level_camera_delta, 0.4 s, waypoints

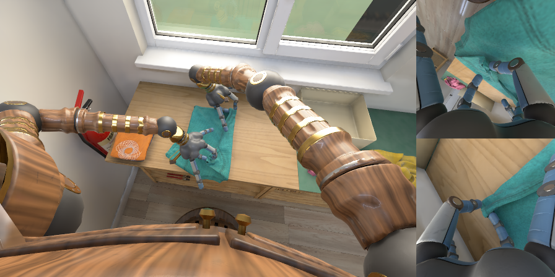R 125 828 626, 61 79 -10, -78 62 13, 30, tips 0 -25 179, 145 0 159, 0 25 179, -146 0 157. L 4 827 337, 57 81 -10, -80 58 13, 30, tips 0 25 179, 146 0 157, 0 -25 179, -146 0 158. Base. Camera 1710, 0 88 47, 100 0 0

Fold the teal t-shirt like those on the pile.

R485510502508499551499t500500500i501500499m500500500r500500500 L481506503508501545501t500500500i500500500m500500500r500500500 B500500500
